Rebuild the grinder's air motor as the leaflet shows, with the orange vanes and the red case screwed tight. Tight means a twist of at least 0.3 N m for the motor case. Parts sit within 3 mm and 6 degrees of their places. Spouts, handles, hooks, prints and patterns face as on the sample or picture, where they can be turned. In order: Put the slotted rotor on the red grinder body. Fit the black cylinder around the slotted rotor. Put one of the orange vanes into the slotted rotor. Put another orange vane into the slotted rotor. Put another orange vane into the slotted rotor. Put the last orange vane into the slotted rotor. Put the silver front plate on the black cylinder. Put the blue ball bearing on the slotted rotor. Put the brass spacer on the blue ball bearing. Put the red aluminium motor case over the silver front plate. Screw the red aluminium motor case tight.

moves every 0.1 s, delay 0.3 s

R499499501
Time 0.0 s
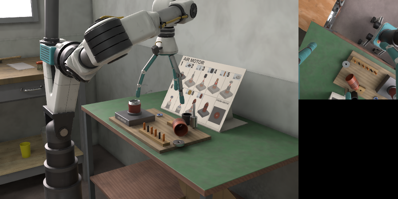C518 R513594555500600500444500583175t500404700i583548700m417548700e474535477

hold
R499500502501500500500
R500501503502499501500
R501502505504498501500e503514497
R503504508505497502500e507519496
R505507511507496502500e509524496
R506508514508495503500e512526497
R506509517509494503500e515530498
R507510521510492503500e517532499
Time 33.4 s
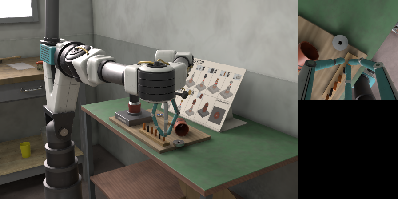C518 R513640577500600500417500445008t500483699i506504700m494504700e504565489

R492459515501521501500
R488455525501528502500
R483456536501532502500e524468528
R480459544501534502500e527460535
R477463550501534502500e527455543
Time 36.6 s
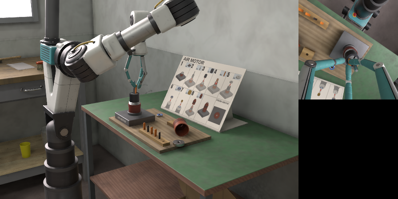C518 R483609642494599508443490581008t500483699i506504700m494504700e524519557

hold
hold
R498499500
hold
hold
R499501500
R499503500
R499503500
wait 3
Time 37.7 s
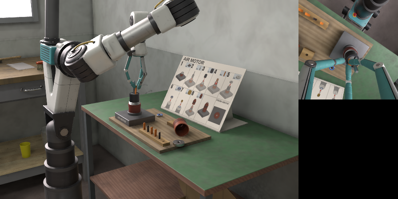C518 R483610642494599508443490581008t500483699i506504700m494504700e524520557

R497505502498500498500
R496510504496500497500
R495514506494501496500
R495515506493502495500
R496513504e495494522
R497510502497502498500e498498512
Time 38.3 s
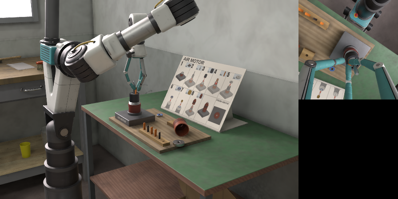C518 R482613643497600505442494582008t500483699i506504700m494504700e524519563

R498505500
hold
hold
hold
hold
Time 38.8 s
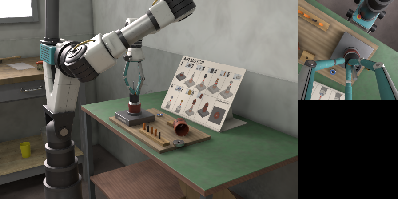C518 R482617643500600500444500583008t500483699i506504700m494504700e522517569

Ri496499499m500499500
Ri498500500
R499500501500499500500t500499500i501500500m500501500
R499499501t500498500i502501500m500501500
R499494501t500497500i502501500m499502500
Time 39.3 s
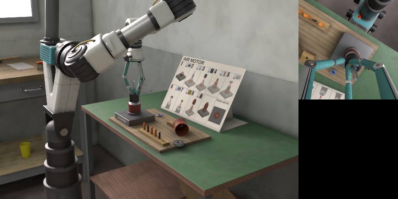C518 R482617643500600500444500583008t500483699i506504700m493504700e522517569

R498488500t500497500i503502500m498502500
R500483496500494499500t500495500i506504500m494504500
R503482492500486499500t500495500i510505500m490505500
R509490484500476500500t500498500
R514501477500470500500t500502500i504502499
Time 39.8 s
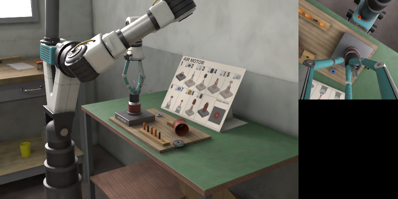C518 R482615643500600500443500582014t500480700i509506700m491506700e522517568

R518512471500466500500t500504500
R519517469500465500500m500500499
R519521467499465499500e509527460
R519523466499465499500e506527459
R518524467499465499500e504527459
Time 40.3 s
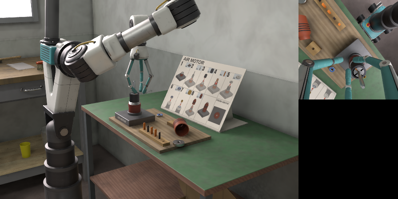C518 R489615633500600501414499550028t500480700i517510699m482510700e526524555

R515524467500465500500e501529460
R512524469500465500500
R507523470500464500500
R501523472500464499500
R494522475500465499500
